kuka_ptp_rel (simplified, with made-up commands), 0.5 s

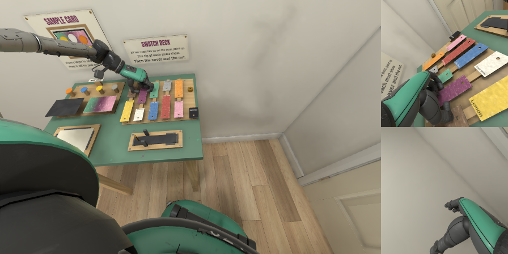R joints 52 40 -12 141 27 -74 118, 502 -129 1256, 63 78 -4, 78 -62 11, 96, tips 15 -12 123, 21 106 124, 4 106 125, -13 107 122, -28 104 102. L joints -54 120 21 66 -10 57 77, 515 451 810, 1 0 -100, -43 90 -1, 19, tips 17 -22 106, 17 -69 108, 6 -44 74, -10 -40 65, -21 -39 59. Torso joints 208. Base. Head 23 47. Camera 144 31 1244, 50 27 -82, 38 -92 -7

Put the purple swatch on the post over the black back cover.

R: PTP_REL {A1 -0.08, A2 0.05, A3 0.13, A4 0.07, A5 0.07, A6 0.01, A7 0.00}
L: PTP_REL {A1 7.99, A2 -0.78, A3 -3.18, A4 3.25, A5 -3.46, A6 3.00, A7 2.27}
L: GRIP(3.8)
L: SET_thumb({thumb_x 0.0, thumb_y -1.2, thumb_z -0.5})
L: SET_middle({middle_x 0.0, middle_y -0.1, middle_z -3.7})
L: SET_ring({ring_x 0.1, ring_y 0.2, ring_z -3.9})
L: SET_little({little_x -0.2, little_y -1.1, little_z -3.3})
